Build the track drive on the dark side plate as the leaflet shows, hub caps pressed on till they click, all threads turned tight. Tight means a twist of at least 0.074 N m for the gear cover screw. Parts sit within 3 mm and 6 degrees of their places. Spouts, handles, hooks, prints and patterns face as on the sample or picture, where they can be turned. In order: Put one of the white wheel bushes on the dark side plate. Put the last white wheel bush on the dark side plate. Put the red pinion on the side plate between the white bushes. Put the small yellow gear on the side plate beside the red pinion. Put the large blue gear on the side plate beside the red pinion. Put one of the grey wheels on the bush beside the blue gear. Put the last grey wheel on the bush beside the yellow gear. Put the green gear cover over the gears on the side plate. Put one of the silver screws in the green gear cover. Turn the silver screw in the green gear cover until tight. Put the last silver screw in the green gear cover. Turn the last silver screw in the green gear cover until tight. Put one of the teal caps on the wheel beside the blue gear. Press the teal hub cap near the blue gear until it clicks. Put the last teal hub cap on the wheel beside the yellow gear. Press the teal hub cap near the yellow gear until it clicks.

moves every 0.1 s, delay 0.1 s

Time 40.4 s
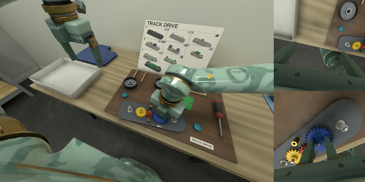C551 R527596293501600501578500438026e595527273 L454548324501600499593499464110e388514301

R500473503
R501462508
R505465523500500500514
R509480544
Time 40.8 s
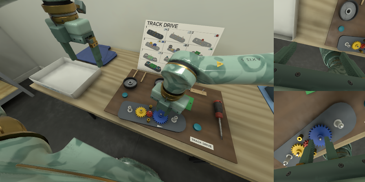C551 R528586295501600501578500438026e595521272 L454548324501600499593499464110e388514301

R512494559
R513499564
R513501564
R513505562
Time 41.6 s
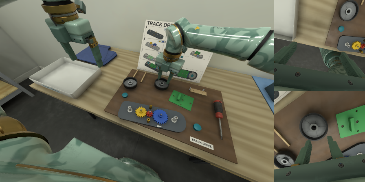C551 R537584339500600500578500438040e577523280 L454548324501600500593499464110e388514301

R502514506
hold
hold
hold
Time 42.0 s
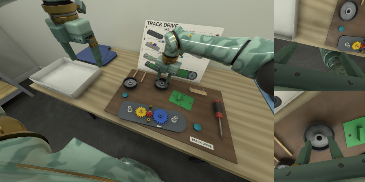C551 R538590343500600500578500438040e574527281 L454548324501600500593499464110e388514301

R499503499
R500508499
R500511500
R500512500
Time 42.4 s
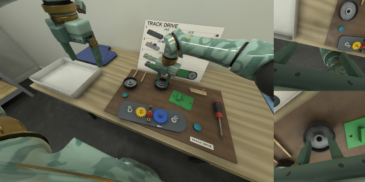C551 R538593343500600501578500438040e574528282 L454548324501600499593499464110e388514301

R500509500
R500506499
R500503499
R500502499
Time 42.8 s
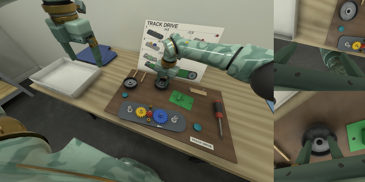C551 R538596343500600501578500438040e574530282 L454548324501600499593499464110e388514301

hold
hold
R500499500500500500460
hold
hold
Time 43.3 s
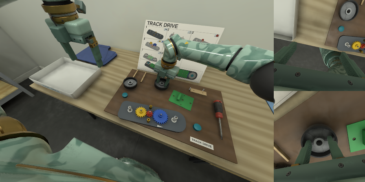C551 R538597344500600501578500438040e574531282 L454548324501600499593499464110e388514301

hold
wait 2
R500491498500499500500
R500481495500498500500
R501469486500497500500e516483493
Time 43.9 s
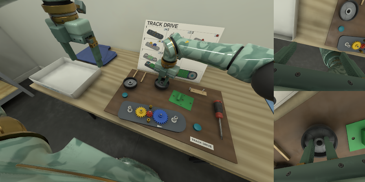C551 R538594343500600501579500439025e574530282 L454548324501600499593499464110e388514301

R502464474500496500500e525478489
R505467459500496500500
R506476447500495500500
R506487439499495500500
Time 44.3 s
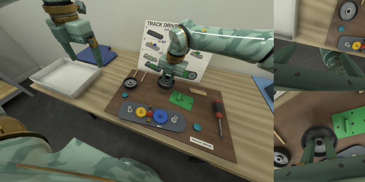C551 R539582331500600502582501443025e584522277 L454549324501600499593499464110e388514301

R506494438499495500500
R506499438498496500500
R506501440499496500500
R505504448499495500500
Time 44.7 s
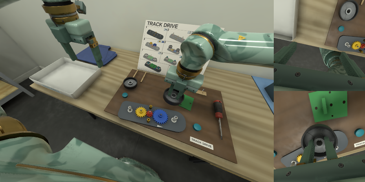C551 R541580306500600502586501449025e600517268 L454549324501600499593499464110e388514301

R504506458499495500500
R502507471499496500500
R501508483
R501505492499499500500
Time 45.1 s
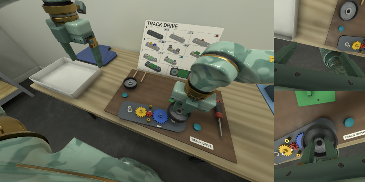C551 R543583291500600502589500454025e608518262 L454549324501600499593499464110e388514302

hold
hold
hold
R499505500
R499509500500499500500
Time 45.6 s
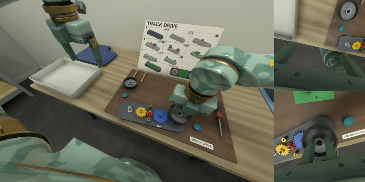C551 R543584290500600501589500455025e608518261 L454549324501600499593499464110e388514301

R500509499
R500506499
R500505499
R500506500
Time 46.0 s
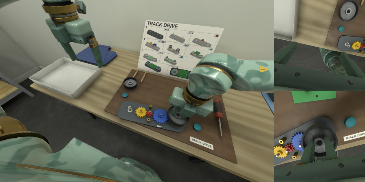C551 R543587290500600501590500455025e608520262 L454549324501600499593499464110e388514302

R500508500
R500509500
R500510499
R500510499
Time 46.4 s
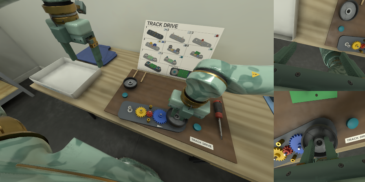C551 R543591290500600501590500455025e608522262 L454549324501600499593499464110e388514301

R500508499
R500504500
R500501500
hold
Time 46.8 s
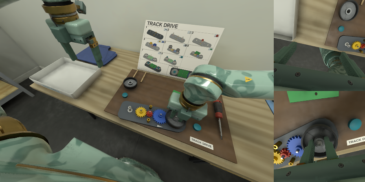C551 R543594290500600501590500455025e608524263 L454549324501600499593499464110e388514302

hold
R500500500500500500510
hold
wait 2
R500494499 L504503501500500500460
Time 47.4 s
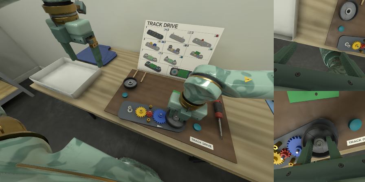C551 R543594290500600501589500455035e608524263 L454549324501600499593499464110e388514301

R500484499 L510510505500500500460
R504469498500501500500 L520521511500500500460
R511455496500502500500 L530532516500500500469
R523450493500504500500 L538541520
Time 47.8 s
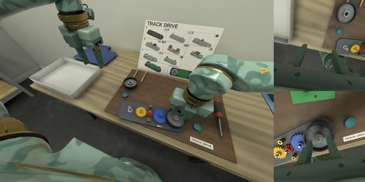C551 R544585289500600501589500455035e609521261 L460555327500600499593499464047e391515305

R538453489500505500500 L542545522
R550461486499506500500 L543547523
R558469483499506500500 L543548522
R562478482499506499500 L540546520
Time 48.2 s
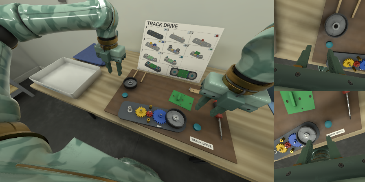C551 R560567285500600501586501448035e618511246 L477573337500600498593499464041e405520317

R564484481500506499500 L534541518
R565489481500506499500 L525532514
R566492481499506499500 L516522509502500499500
R562495482499506499500 L509512504
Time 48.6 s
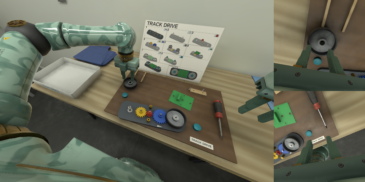C551 R586561277499600501581501441035e628512221 L490589343500600498593499464041e419528324

R553497484499506499500 L504505501
R542499487499506499500
R529500491499505499500
R517500495
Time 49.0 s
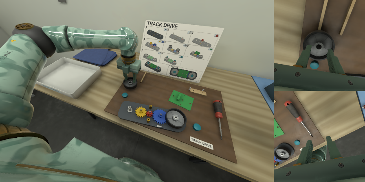C551 R606560271499600501576501435035e631518205 L491591344501600500593499464041e421530325

hold
R502500499
hold
hold
hold
